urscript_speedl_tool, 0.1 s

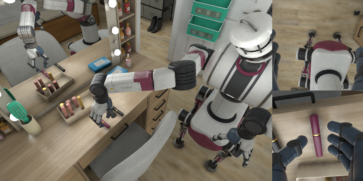R -163 716 464, -8 100 -4, -68 -8 -72, 33, tips 0 -26 145, 23 25 147, 0 24 147, -23 25 147. L 410 734 315, 0 100 0, -75 0 66, 126, tips 0 76 145, 23 -74 147, 0 -74 147, -23 -74 147. Camera 778, 0 74 67, 100 0 0

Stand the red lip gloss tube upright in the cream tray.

speedl(in_tool([0.006, 0.002, 0.006, 0.10, -0.07, -0.12]), a=5) # right
rq_move(189) # right
set_thumb([0.000, 0.000, 0.000]) # right
set_index([0.000, 0.000, 0.000]) # right
set_middle([0.000, 0.000, 0.000]) # right
set_ring([0.000, 0.000, 0.000]) # right
speedl(in_tool([0.000, 0.000, 0.000, 0.00, 0.00, 0.00]), a=5) # left
rq_move(0) # left
set_thumb([0.000, 0.000, 0.000]) # left
set_index([0.000, 0.000, 0.000]) # left
set_middle([0.000, 0.000, 0.000]) # left
set_ring([0.000, 0.000, 0.000]) # left
